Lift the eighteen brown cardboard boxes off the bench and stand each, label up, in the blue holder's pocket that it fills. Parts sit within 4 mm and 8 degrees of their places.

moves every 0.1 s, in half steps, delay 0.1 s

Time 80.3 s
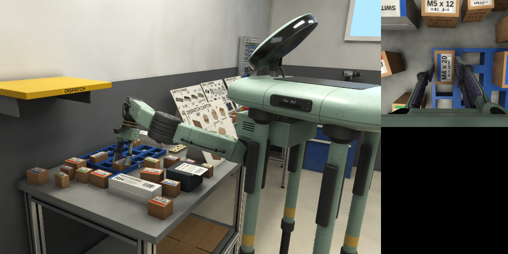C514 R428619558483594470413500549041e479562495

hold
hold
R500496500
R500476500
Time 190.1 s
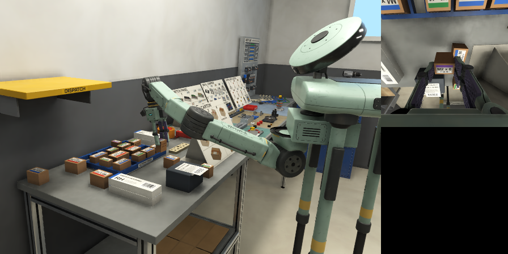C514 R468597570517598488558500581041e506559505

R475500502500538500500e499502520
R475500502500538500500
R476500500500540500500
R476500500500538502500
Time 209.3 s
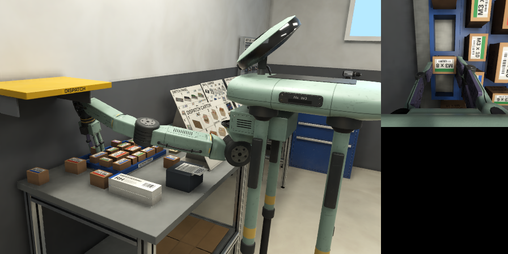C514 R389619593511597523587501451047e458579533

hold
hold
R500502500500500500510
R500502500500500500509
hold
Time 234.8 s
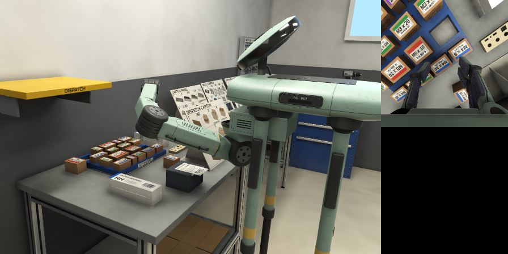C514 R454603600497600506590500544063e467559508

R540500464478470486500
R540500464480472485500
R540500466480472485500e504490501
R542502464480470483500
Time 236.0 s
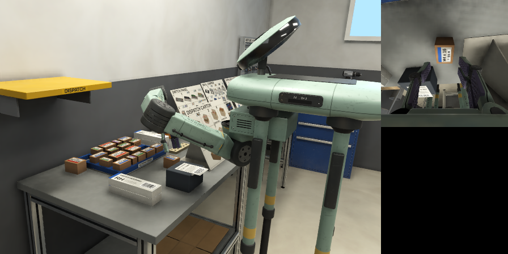C514 R481608578528594480558500582063e473554500

R500500500
hold
hold
R500512500
R500526500
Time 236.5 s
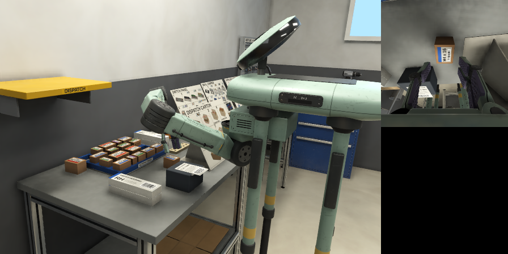C514 R481609578528594480558500582063e472554500

R498542500
R498548500
R500540500
R502528500500500500476
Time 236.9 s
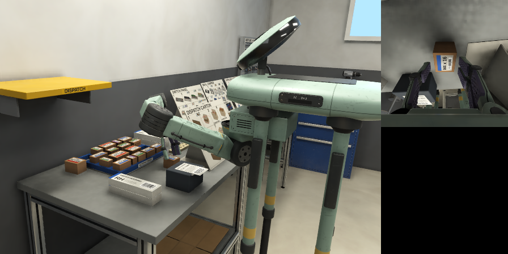C514 R480618578528594480558500582063e471558500

R500516500
R500508500
R500502500
hold
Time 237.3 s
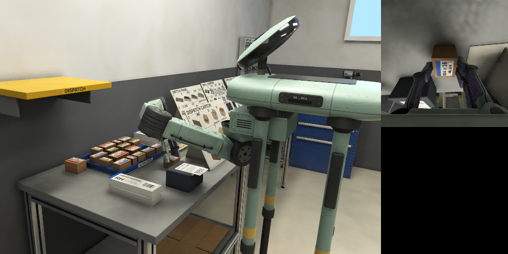C514 R481620578528594480558500582048e470559500

hold
hold
hold
R500482500
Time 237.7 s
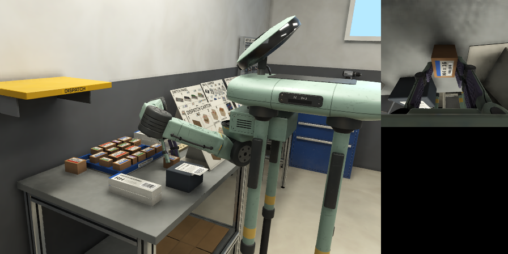C514 R481620578528594480558500582047e470559500

R498462500
R496436499
R488420500
R461426502498506500500
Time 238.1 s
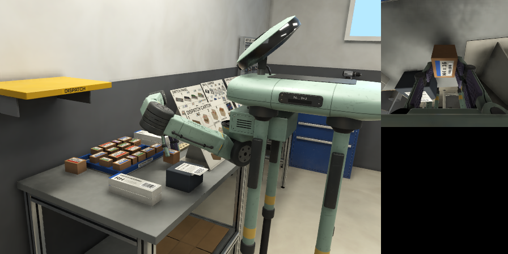C514 R479608578528594481558500582047e473554500

R433444503498516500500
R417470503498526500500
R417490503500534502500
R417502503504538503500
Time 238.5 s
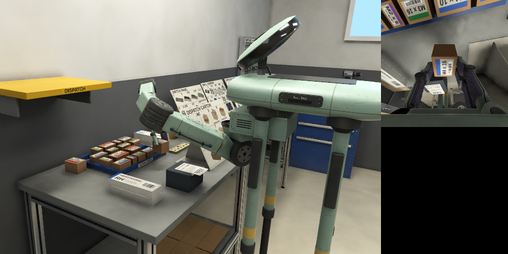C514 R463600578524594476571500571047e470555506

R417508503503538505500
R419508501503538505500
R418506503504538503500e490508525
R418506503504538503500e494498527
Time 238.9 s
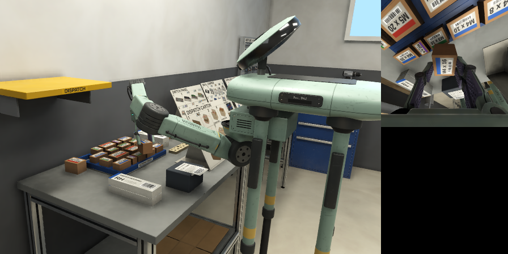C514 R446601579516595473587499549047e466559511

R418504505502540502500e495494532
R420500506500540502500e494494536
R422498506498538502500e494494538
R420498506498538502500e493498541
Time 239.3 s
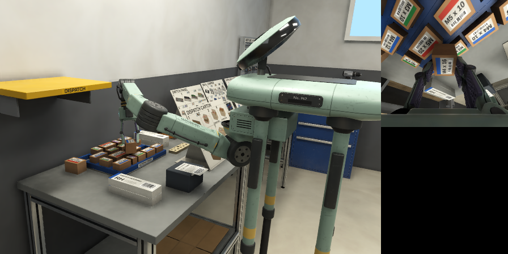C514 R429601580509595470598498522047e465558519

R418500505498538500500e493502543
R416500507498538500500
R414500507496540501500
R414502505495540503500
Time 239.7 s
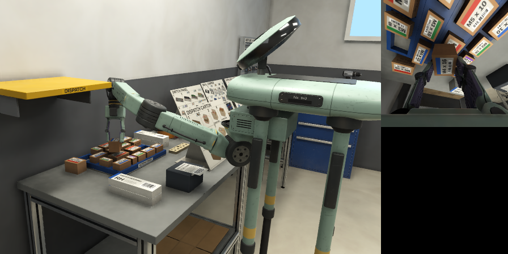C514 R411601581501594467600497495047e463559529

R412504504497540504500
R414506505499538504500
R418506503499538504500
R426502504501538504500
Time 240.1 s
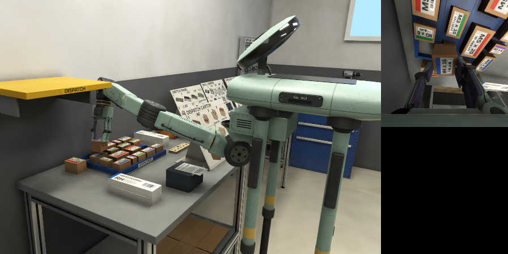C514 R391602581490594468593497464047e462562540

R433500503501534506500
R451506502499522506500
R469514501499512504500
hold
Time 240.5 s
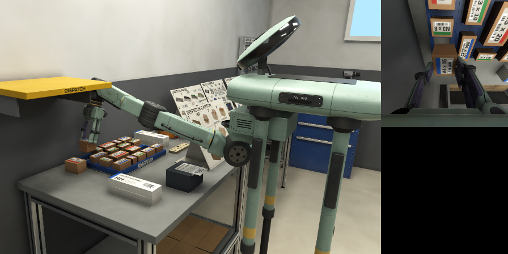C514 R383604582484594470588500452047e462564545

hold
R500498500
hold
R500504500
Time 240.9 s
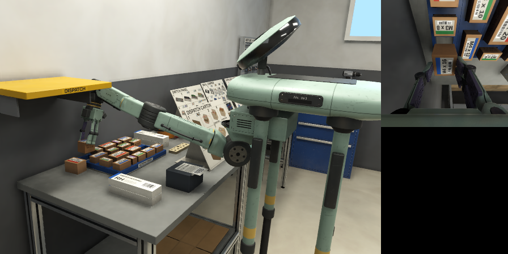C514 R382604582483594470587500451047e462564545

R498516500502500498500
R498530500505500497500
R498536500505500497500
R500534502
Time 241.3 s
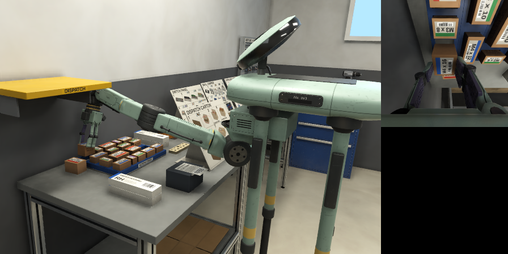C514 R382609582485595472587500451047e461567543

R500530500
R500528498
R500528498
R500524500
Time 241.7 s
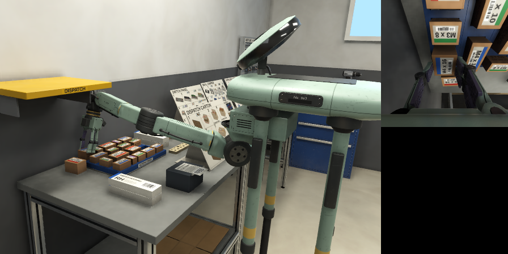C514 R382616582485595472587500451047e460570541

R500516500
hold
hold
R500504500500500500510
R500504500500500500509
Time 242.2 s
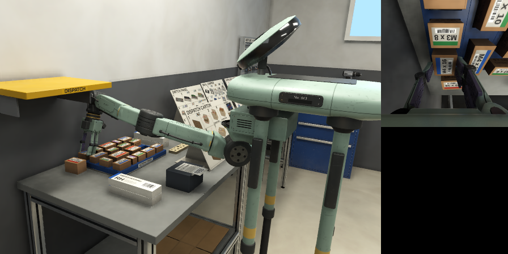C514 R382617582485595473587500451048e460570540

hold
hold
R500488500500500500530
R500470500
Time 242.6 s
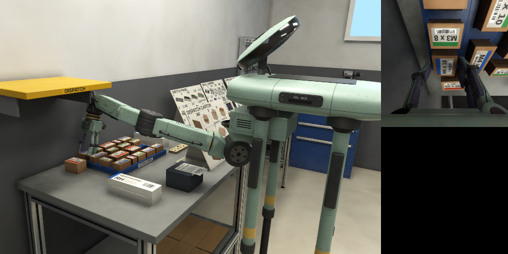C514 R382618582485595473587500451057e460570541

R504454488493498503500
R509450469482494509500
R512462447476490512500
R513486431473488514500
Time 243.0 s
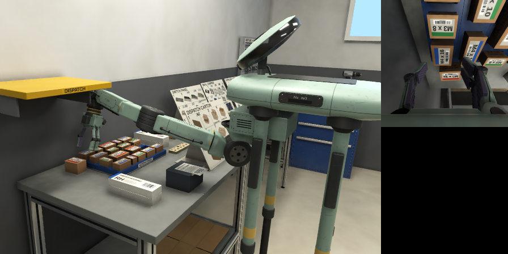C514 R383609577482592465589500454085e461564538

R502502423476490510500
R483508430487494504500
R468504446496498501500
R465502466
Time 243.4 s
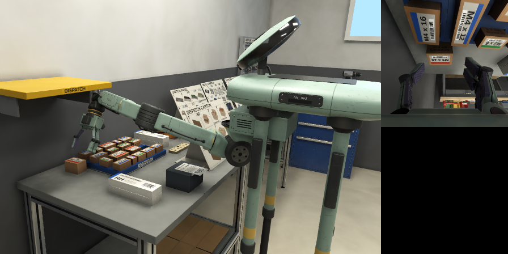C514 R382609562479585452591500459087e462563531

R474502486
R486502496
hold
hold
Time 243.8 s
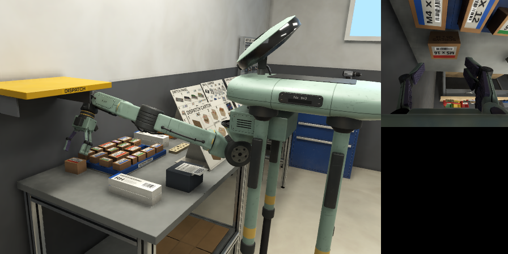C514 R377609559479585452591500459087e461565533

hold
R500512502
R500526502
R500542500
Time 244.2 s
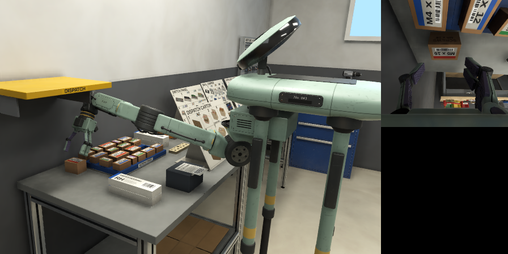C514 R377611559478585452591500459087e461566532

R500546500
R500542500
R500530500500500500476
R500516500
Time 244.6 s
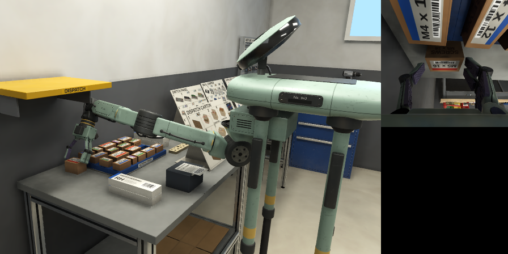C514 R377620559478585451591500459085e460569531

R500506500
R500502500
hold
hold
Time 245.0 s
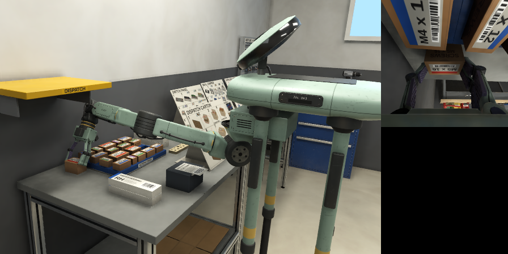C514 R377621559478585451591500459072e460570531

R500484500500500500490
R500462500
R504438501
R514430504
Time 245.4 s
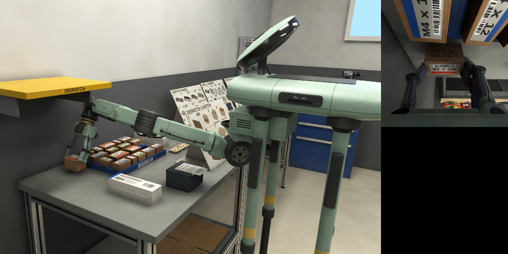C514 R377614559478585452591500459072e460566532

R537444510
R558462517
R561470526500506500500
R557470535500512498500
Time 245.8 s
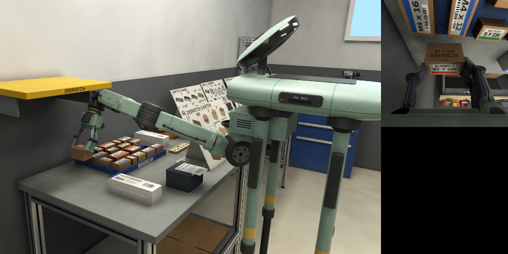C514 R387604563477585452590501457072e463559526

R550480540498522498500
R549492546498532500500
R545498546500538500500
R543496547500540498500e508492473
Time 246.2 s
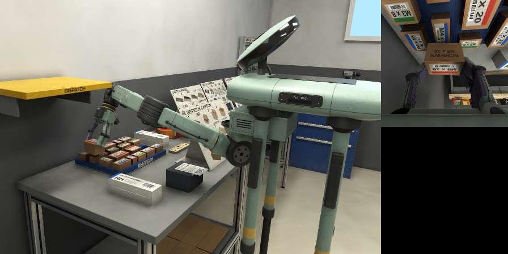C514 R398602572467584458579500438072e466554522

R541494545500538498500
R543496547500538498500
R541496545500538500500
R541498545500538500500e499510482
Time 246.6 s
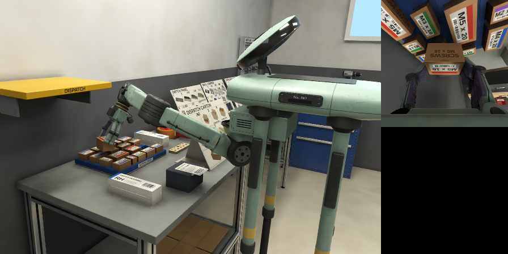C514 R407601582456584469558500418072e468552518

R541500545500538498500e491526482
R541500545500540498500e494520485
R539500545500538500500
R540500543500538500500
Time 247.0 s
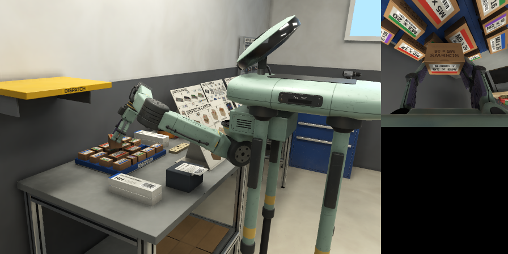C514 R417601593448584484528500404072e467556515

R542502543500538498500
R543502545500538498500
R545504548500538500500e492518497
R545504548502538500500e482542499
